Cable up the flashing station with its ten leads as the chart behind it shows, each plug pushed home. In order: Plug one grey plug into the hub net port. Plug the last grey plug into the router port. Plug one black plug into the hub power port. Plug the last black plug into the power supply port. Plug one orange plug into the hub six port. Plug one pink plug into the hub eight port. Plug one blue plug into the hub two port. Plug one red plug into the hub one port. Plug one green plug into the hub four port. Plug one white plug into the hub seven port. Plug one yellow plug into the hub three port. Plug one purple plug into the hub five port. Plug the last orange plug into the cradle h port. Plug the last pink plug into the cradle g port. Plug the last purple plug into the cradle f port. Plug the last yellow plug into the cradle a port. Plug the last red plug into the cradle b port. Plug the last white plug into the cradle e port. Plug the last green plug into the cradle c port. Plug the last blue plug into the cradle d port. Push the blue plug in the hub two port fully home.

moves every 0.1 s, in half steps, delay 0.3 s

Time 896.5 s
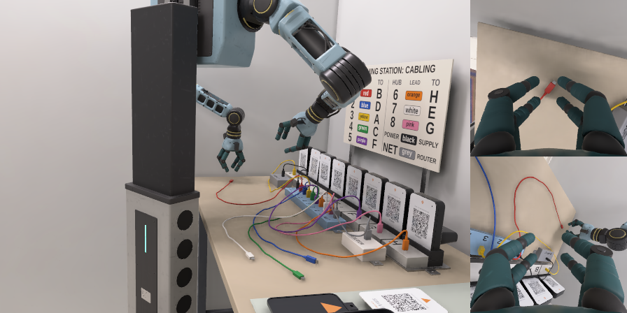C510 R544548588448571547448429548039t519472631i519527631m481527631r481473631e563494487 L496586660493598517592500540023t519520630i519480630m481481630r481520630e434492652

L507508507517546502500t500498499i500503499m500503499r500497499
L506508505518546501500t500491497i500512495m500512495r500487495
L506508505517546502500t500508504i500489506m500489505r500510505
L506510505517544502500t500506503r500509504
L503512506514538502500m500490504
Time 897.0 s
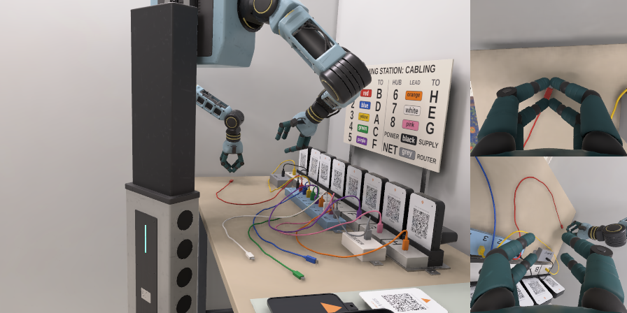C510 R544548588448571547448429548039t519472631i519527631m481527631r481473631e563494487 L497588662498596529599499512002t519511628i519493626m481492627r481508627e435492653

L502516504511530500500
L500520503
L500524500503510500500i500499500
L500524500
L499522499
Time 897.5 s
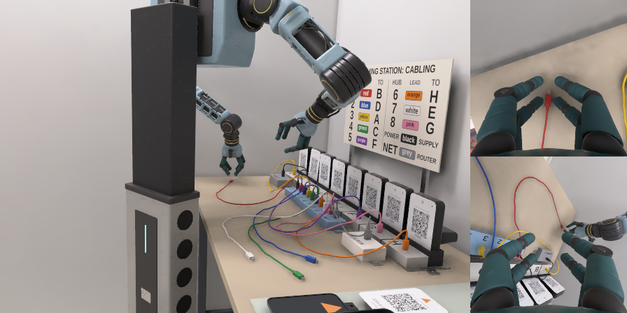C510 R544548588448571547448429548039t519472631i519527631m481527631r481473631e563494487 L499590664506592538599500485016t519517631i519484631m481484631r481516631e436492652

L499516499
L497510500
L499506499
hold
hold
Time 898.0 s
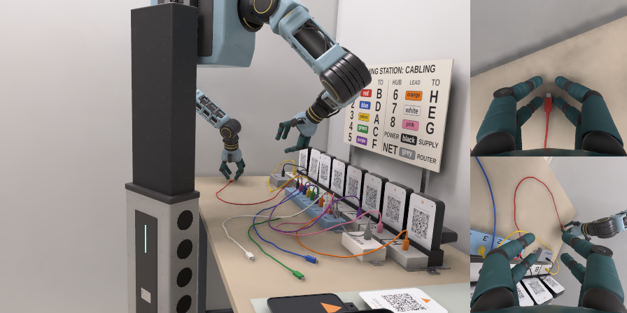C510 R544548588448571547448429548039t519472631i519527631m481527631r481473631e563494487 L499595664507592538598500482017t519517631i519483631m481483631r481517631e437494651

hold
Lm500507500r500492500
Lm500516494r500484494
Lr500484494
Lm500515493r500485493
Lm500515492r500485492
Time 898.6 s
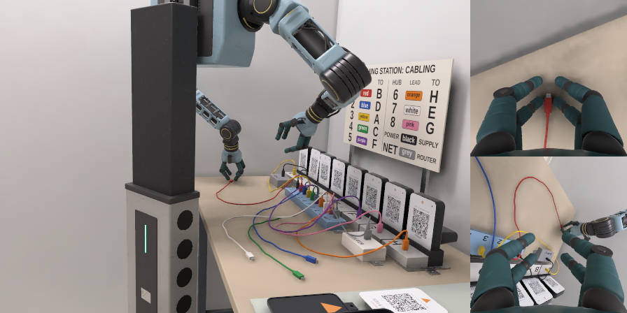C510 R544548588448571547448429548039t519472631i519527631m481527631r481473631e563494487 L499595664507592538598500482017t519517631i519483631m481486631r481514631e438494650

hold
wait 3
Rt500498500i500503500m500503500r500497500 L499496499
L500490494
Rt500498500 L502480489499498499500
L508472480497494497500
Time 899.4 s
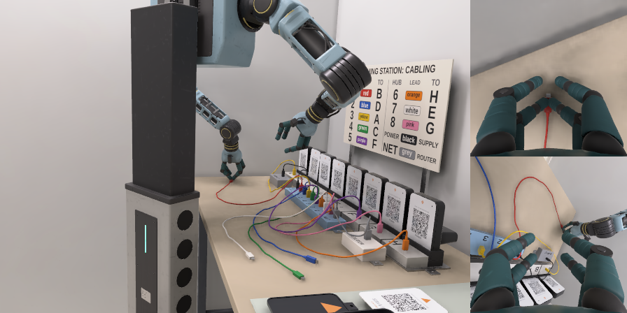C510 R544548588448571547448429548039t519472631i519527631m481527631r481473631e563494487 L499595664507592538598500482017t519517631i519483631m481493628r481506628e438494650

L513468466493488496500
L518466451486482495500
L522464438481476494500
L526464434477474492500
L526464431476470491500
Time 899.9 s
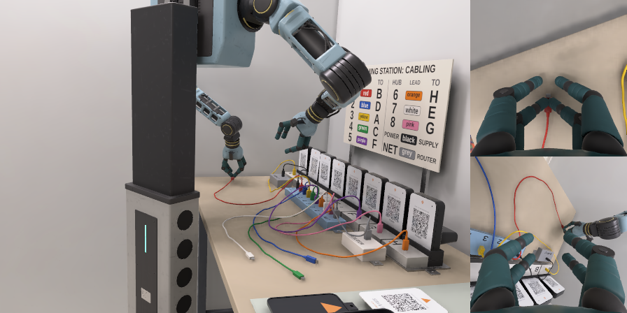C510 R544548588448571547448429548044t519470631i519530631m481530631r481470631e563494487 L501591660507593536599498486017t519517631i519483631m481493628r481506628e437493651

L526464434473468491500
L525466436471464490500
L523468437470464491500
L522468438469462490500
L522468438469462490500
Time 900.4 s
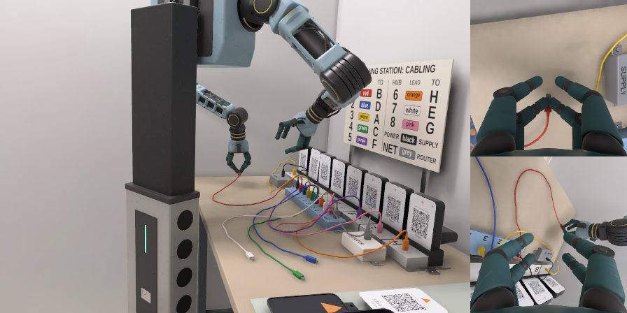C510 R544548588448571547448429548044t519470631i519530631m481530631r481470631e563494487 L506584647506597522599492507017t519517631i519483631m481493628r481506628e437494651

L522468438469462490500
L522472438469462490500
L522476438467460488500
R496500502 L521480440468460487500
R486508509 L521482440468462487500
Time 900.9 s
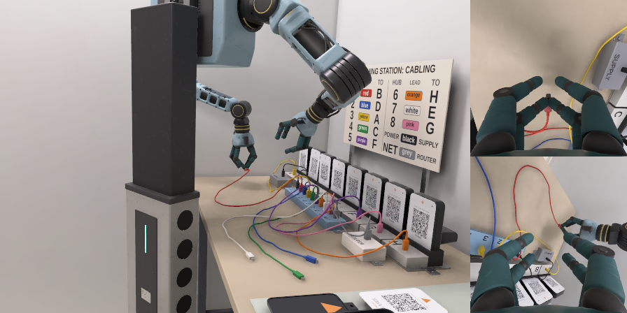C510 R544548588448571547448429548044t519470631i519530631m481530631r481470631e563494487 L511578634510599503593490534017t519517631i519483631m481493628r481506628e436495650

R472520518 L521484440470462488500
R453538530501500499500 L522486438469462490500
R438550540 L522486441469462490500
R439552544 L518488451474468490500
R452544543 L511490461480476492500
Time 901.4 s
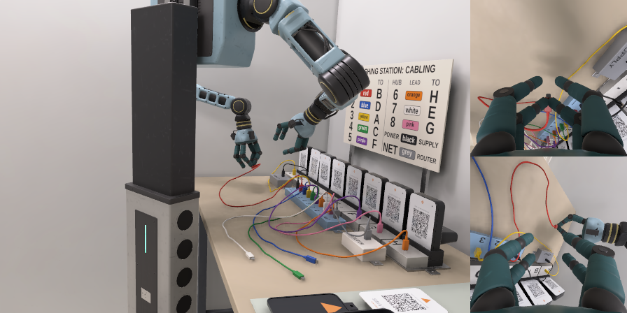C510 R542550590448571547448429548044t519470631i519530631m481530631r481470631e563495488 L516574622519597486580493560017t519517631i519483631m481493628r481506628e434497648

R470532532 L506494476489486495500
R484522523
hold
hold
hold
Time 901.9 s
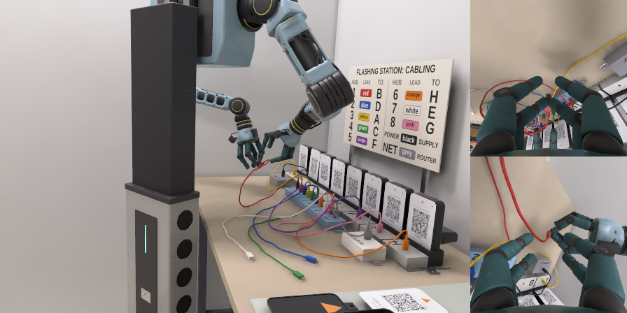C510 R533559598448571548447429547044t519470631i519530631m481530631r481470631e557504496 L519572613527593476567500574017t519517631i519483631m481493628r481506628e432500645

hold
hold
hold
hold
R494506503503500503500t500505500i500495500m500495500r500505500
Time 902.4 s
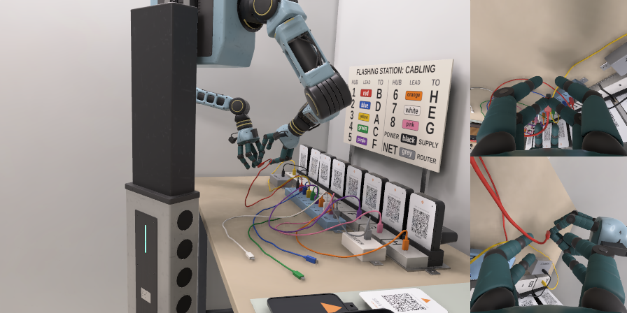C510 R532560599448571548447429547044t519470631i519530631m481530631r481470631e556505498 L519572613528593475567500574017t519517631i519483631m481493628r481506628e432500644

R489514506504500504500
R478528512506500508500t500505500i500495500
R471538517509502511500t500505500i500495500m500495500r500505500
R468542517509502511500t500505500i500494500m500495500r500505500
R466538512509502511500t500505500
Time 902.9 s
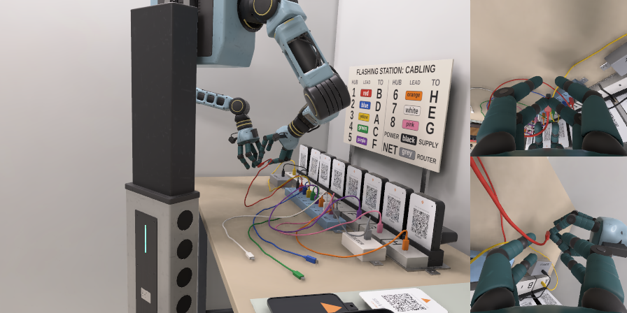C510 R532561600447569549448428546036t519474631i519527631m481527631r481474631e556505498 L519572613528593475567500574017t519517631i519483631m481493628r481506628e432500644

R469530504t500505500i500495500m500495500r500504500
R472520498t500505500i500495500m500495500r500504500
R477512495t500505500i500495500r500504500
R483506495t500505500i500495500m500496500r500504500
Rt500505500i500495500m500496500r500504500
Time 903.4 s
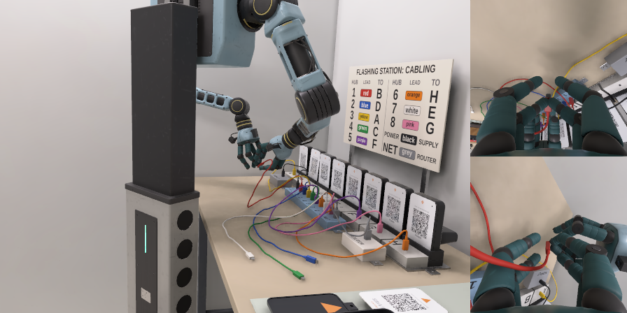C510 R526568603442563552454422543022t519481631i519520631m481520631r481480631e551509501 L519572613528593475567500574017t519517631i519483631m481493628r481506628e432500644

Rt500505500i500495500m500496500r500504500
Rt500505500i500495500m500496500r500504500
Rt500505500i500495500m500496500r500504500
Rt500505500i500495500m500495500r500504500
Rt500505500i500494500m500495500r500504500
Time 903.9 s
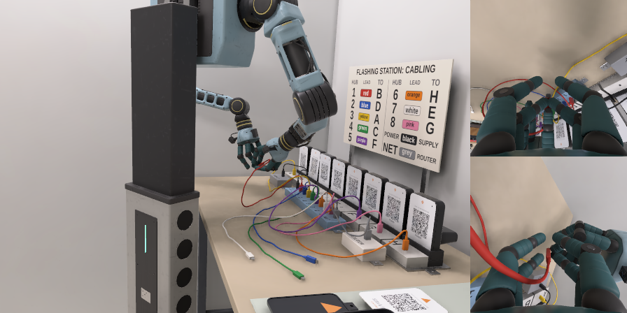C510 R523570602443563553454422543007t519489631i519513631m481515631r481485631e549510501 L519572613528593475567500574017t519517631i519483631m481493628r481506628e432500644

Rt500505500i500494500m500495500r500499500
Rt500505500i500494500m500494500
Rt500506500i500493499m500494500
Rt500505499i500492498m500493499
Rt500510495i500485493m500488494r500512496
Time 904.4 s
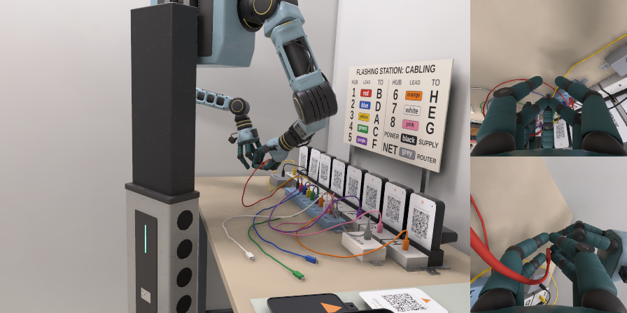C510 R523570602443563553454422543000t519495632i519508632m481511632r481488631e549510501 L519572613528593475567500574017t519517631i519483631m481493628r481506628e432500644

Rt500520488i500470482m500474484r500527487
Rt500528481i500459468m500463472r500539475
Rt500529479i500456463m500461468r500540471
Rm500461468
Rr500539471
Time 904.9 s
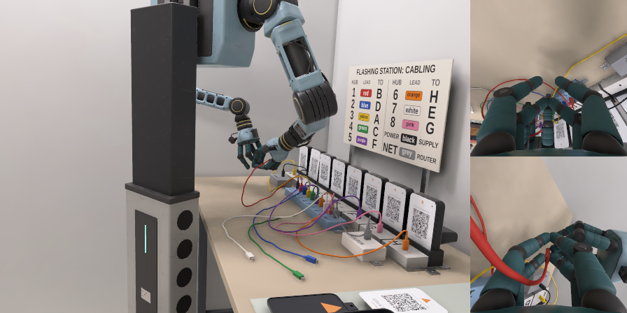C510 R523570602443563553454422543000t519497632i519507633m481507631r481489631e549510501 L519572613528593475567500574017t519517631i519483631m481493628r481506628e432500644

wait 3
Rt500515489i500470479
Rt500487500i500507499
Rt500487500
Rt500488501i500507499
Ri500508500
hold
hold
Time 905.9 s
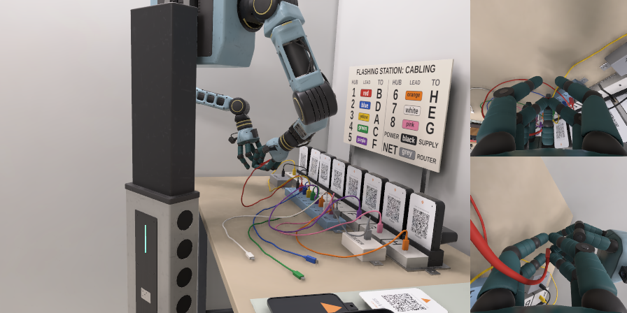C510 R523570602443563553454422543003t519490630i519509632m481507631r481490631e549510501 L519572613528593475567500574017t519517631i519483631m481493628r481506628e432500644

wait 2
Lm500508496r500492496
Lm500501500r500501500
Lt500502500i500498500m500498500r500502500
Lt500507500i500493500m500490501r500510501
Lt500510500i500489500m500483502r500517502
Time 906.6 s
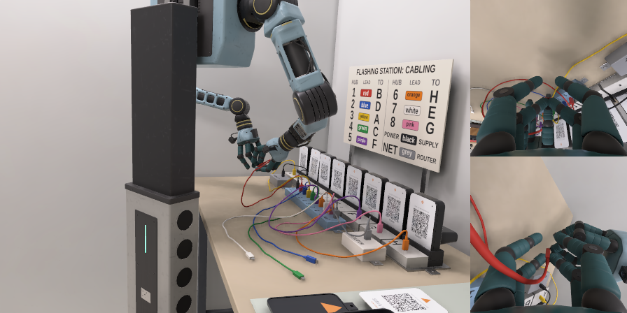C510 R523570602443563553454422543017t519483631i519517632m481507631r481490631e549510501 L519572613528593475567500574017t519517631i519483631m481493628r481506628e432500644

Lm500483502r500517502
Lt500505500r500513502
Lm500491501
Lm500492501
Lm500492501
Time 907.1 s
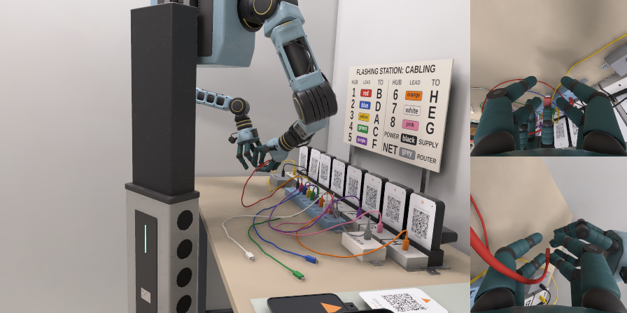C510 R523570602443563553454422543016t519483631i519515631m481507631r481490631e549510501 L519572613528593475567500574036t519526631i519474631m481479630r481522630e432500644

L497496500m500492501r500501500
L492492503m500493501
L486484509m500494501
L478476518
R503496503499502499500 L481466529499498499500m500499501
R510486510493506496500 L493460543m500503500
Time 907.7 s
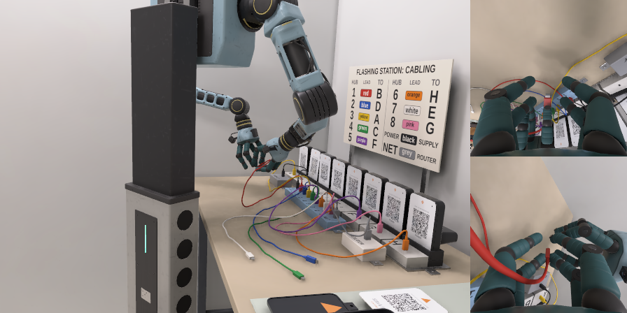C510 R523570602442563553454422543015t519483631i519515631m481507631r481490631e549510501 L519571613528593475567500574039t519527631i519472631m481472631r481527631e432500645

R523474522486512492500 L515456560497496497500m500504500
R539460534477518487500 L539452575496494496500
R551450545471522481500 L560448589496490493500
R558446549467526480500 L571446597496490493500
R561450552465526479500 L575446598494488492500
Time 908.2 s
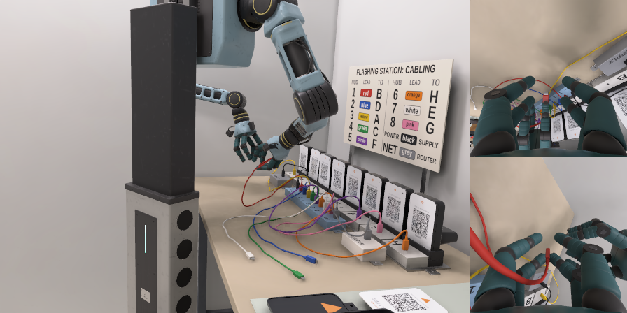C510 R525568603445565552454424546017t519483631i519516631m481507631r481490631e550509502 L517565620529592475566500575039t519527631i519472631m481470632r481527631e428496648

R561460552465528479500 L575444601494488492500
R560470553463528479500 L575444598494488492500
R560478553463528479500 L574444597496488493500
R560482553463526479500 L567450587496490493500
R560484553464526477500 L555458570497492494500
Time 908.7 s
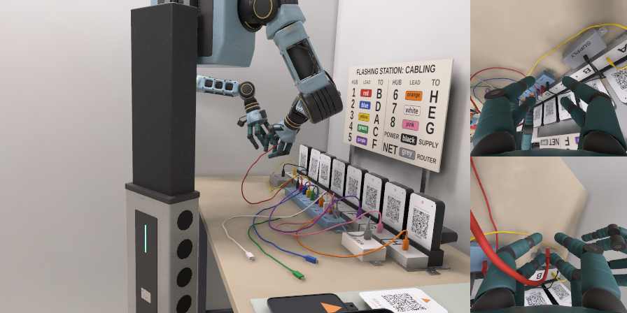C510 R536559613462582543455443569017t519483631i519516631m481507631r481490631e555509512 L531555639535590473561500580039t519527631i519472631m481472632r481527631e436492652

R560484553464526477500 L536472547500494494500
R560484553464526477500 L519482523
R560484553465526479500 L506492508501498499500
R558484552465526479500
R552486546470524480500
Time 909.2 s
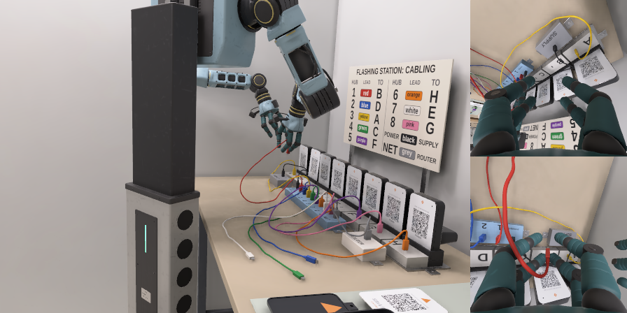C510 R549556623481595525463469588017t519483631i519517631m481507631r481490631e558507533 L544546655540587472556501583039t519527631i519472631m481472632r481527631e447489654

R542488537475520482500
R529492525484514488500
R515494511
R506496503
R501498499499500499500
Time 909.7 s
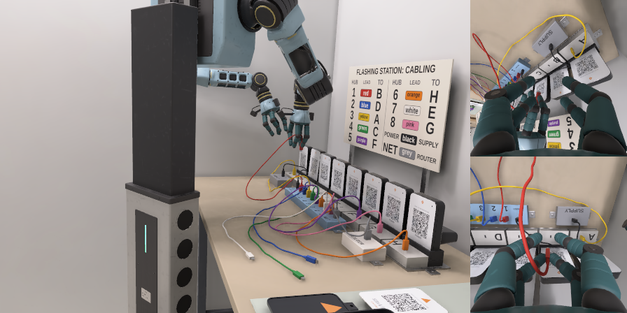C510 R561554633497600504477495597017t519483631i519517631m481507631r481490631e557498554 L545545657541587473555500584039t519527631i519472631m481472632r481527631e448488654

hold
hold
hold
hold
hold
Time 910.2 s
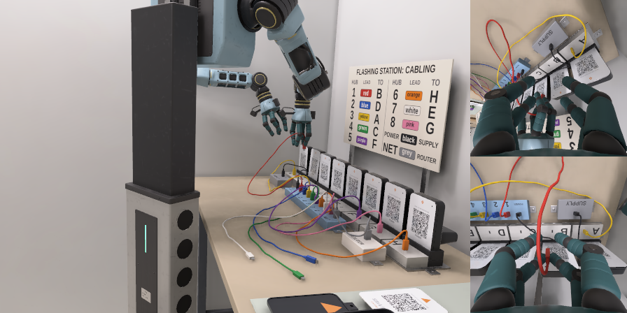C510 R563553635500600500480500598017t519483631i519517631m481507631r481490631e556495558 L545545656541587473555500584039t519527631i519472631m481472632r481527631e448488654

R498498496
R500498494 L498498496
hold
hold
L500498497
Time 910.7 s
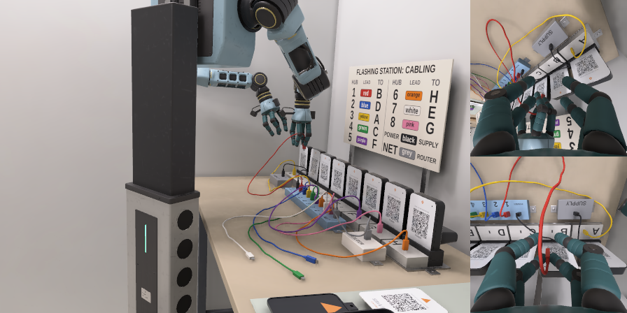C510 R563553635500600500480500598017t519483631i519517631m481507631r481490631e556495558 L545545657541587473555500584039t519527631i519472631m481472632r481527631e448488654

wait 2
R500502497 L500502497
R500512497e496514504 L500512497e503514500
R499528499e496530504 L500530497e503530500
R497546497e497548503 L500548497e503548500
R499562499e497556503 L499562499e504558498
R500570497e497560503 L499570499e504564496
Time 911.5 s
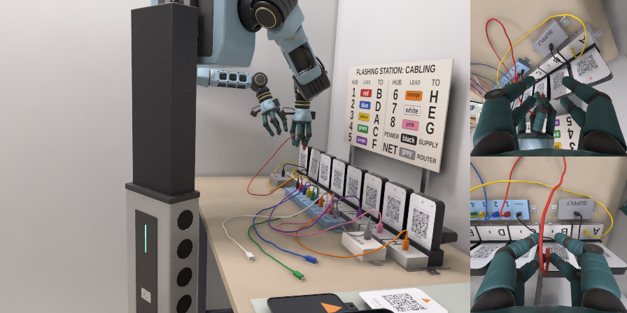C510 R564554635500600500480500598017t519483631i519517631m481507631r481490631e556495558 L545545656541587473555500584039t519527631i519472631m481472632r481527631e448489654

R500570497e497560503 L497570497e504564496
R500562497e497558503 L498562496e503560497
R498558496e499556501 L498556496e504558498
R498554496e500554503 L500554497e504556498
R498554496e500554503 L500554497e504556498
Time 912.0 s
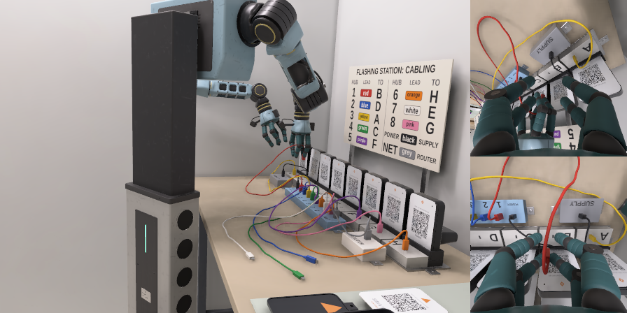C510 R563566635500600500480500598017t519483631i519517631m481507631r481490631e556506558 L545557656541587473555500584039t519527631i519472631m481472632r481527631e448500654

R500554497e500554503 L500554497e503556500
R499548499e500554503 L500548497e501554501
R499534499e503546503 L499534499e500546503
hold
hold
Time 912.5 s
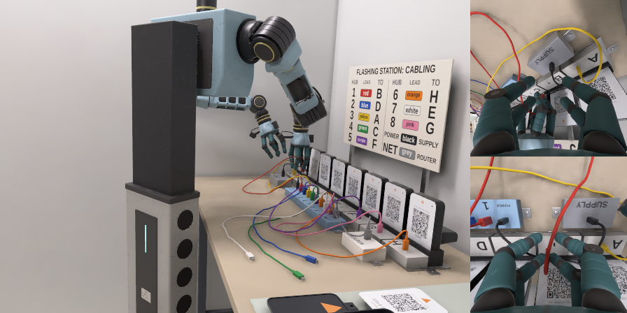C510 R563578635500600500480500598017t519483631i519517631m481507631r481490631e556518558 L545569656541587473555500584039t519527631i519472631m481472632r481527631e448511653

R500500497
hold
hold
hold
R500500500
hold
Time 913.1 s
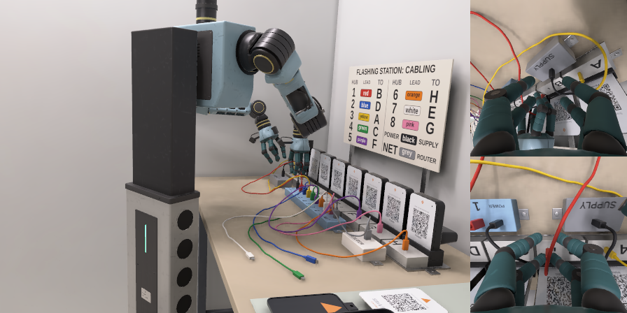C510 R563582635500600500480500598017t519483631i519517631m481507631r481490631e556524558 L545573656541587473555500584039t519527631i519472631m481472632r481527631e448517654

R503502503
R503502506
R506502508501500501500
R505502510
R506504508
R506504508501500501500
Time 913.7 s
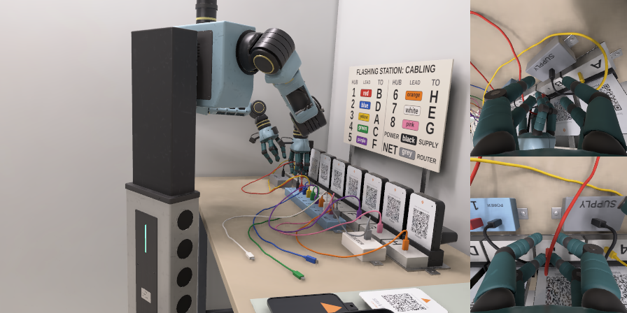C510 R564582635500600500480500598017t519483631i519517631m481507631r481490631e556523559 L545573656541587473555500584039t519527631i519472631m481472632r481527631e448517654

R506504508
R504504507
R503504506
R501508501
R500510500
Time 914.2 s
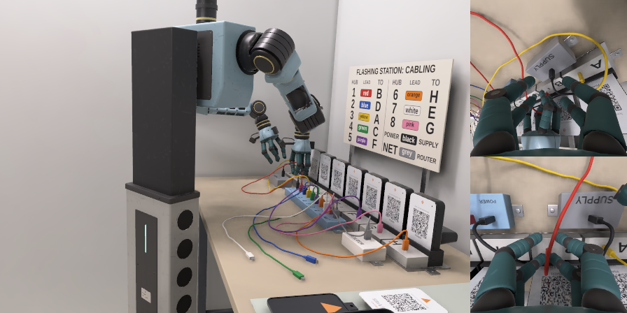C510 R565583638499600500480499598017t519483631i519517631m481507631r481490631e555522562 L545573656541587473555500584039t519527631i519472631m481472632r481527631e448517654

R499512499
R499512499
R500512497
R500514497
R500516497
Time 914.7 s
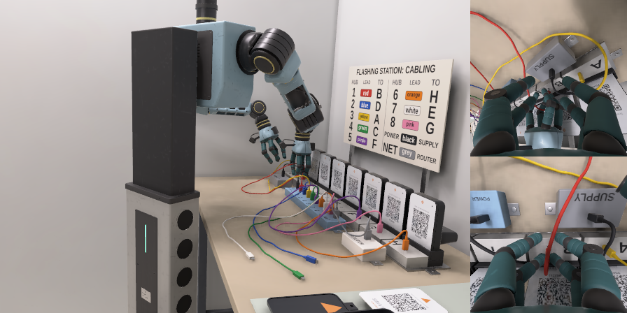C510 R566585639499600501480499598017t519483631i519517631m481507631r481490631e554521563 L545573656541587473555500584039t519527631i519472631m481472632r481527631e448517654

R500518497
R501520496
R501520496
R501520496
hold
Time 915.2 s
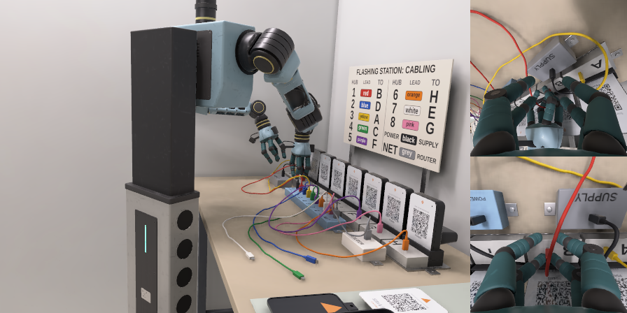C510 R565587639499600501480499598017t519483631i519517631m481507631r481490630e554521564 L544573656541587473555500584039t519527631i519472631m481472632r481527631e448517654

hold
R501514496500500503500
hold
hold
hold
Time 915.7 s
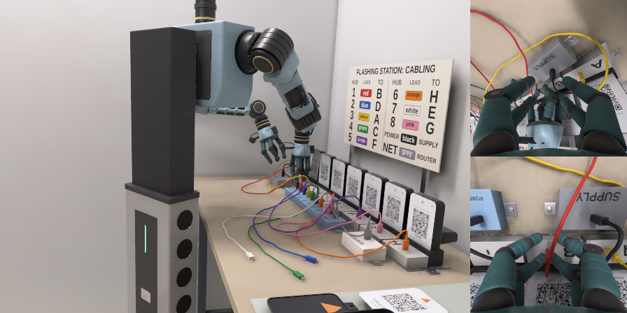C510 R565588639500600501480499598017t519483631i519517631m481507631r481490630e553520564 L544573656541587473555500584039t519527631i519472631m481472632r481527631e448517654

R500508497t500493500i500507500m500487491r500511494
R500502497t500489500i500511500m500527499r500478501
R500500497m500530498r500475500
Rm500532498r500473500
Rm500510500r500491500
Rm500497501r500502500
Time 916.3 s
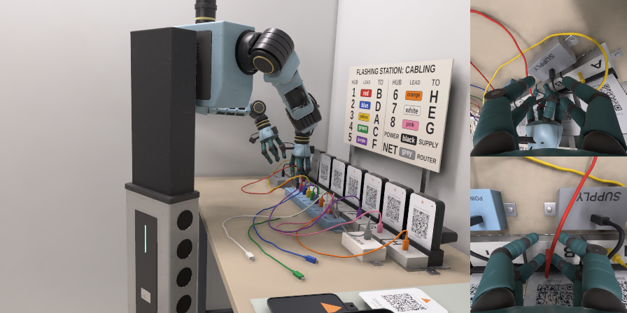C510 R566588639499600501480499598031t519476632i519523632m481515630r481483630e553521564 L545574656541587473555500584039t519527631i519472631m481472632r481527631e448517654

Rm500492502r500507501 L497494492496496502500
L495492490492490503500
L494486483485480508500
L491480478479472511500
R500492497 L489476473475466512500
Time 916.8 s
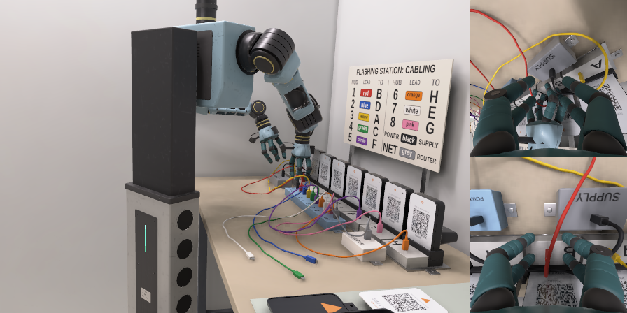C510 R565588639498600501480499598039t519472631i519527632m481530631r481471631e554521564 L544573656541587473554501584039t519527631i519472631m481472632r481527631e448517654

R498486496 L488476472472464512500
R497468497 L488482472472464512500
R496450496 L488488472469464512500
R491426497 L488492472471464514500
R486408495 L486494471471464514500
